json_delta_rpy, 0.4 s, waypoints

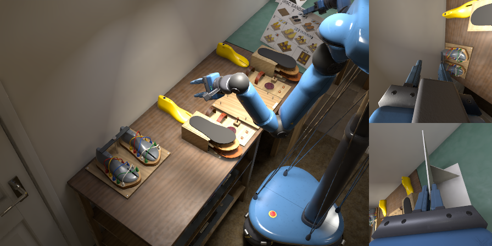R 474 -734 1072, 77 18 -61, -20 -84 -50, 10. L 495 410 1274, 82 0 -57, -55 26 -79, 44. Base. Camera -112 1319 2285, 39 -54 -75, -80 -59 0

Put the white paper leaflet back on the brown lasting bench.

{"right": {"position": {"x": 0.0, "y": -0.7, "z": 0.4}, "rotation": {"roll": -0.1, "pitch": 0.2, "yaw": -0.1}, "grip": 0.05}, "left": {"position": {"x": 0.0, "y": -0.3, "z": 0.2}, "rotation": {"roll": -0.3, "pitch": 0.4, "yaw": 0.0}}, "base": {"forward": -0.1, "left": -0.2, "turn_left": 0.0}}
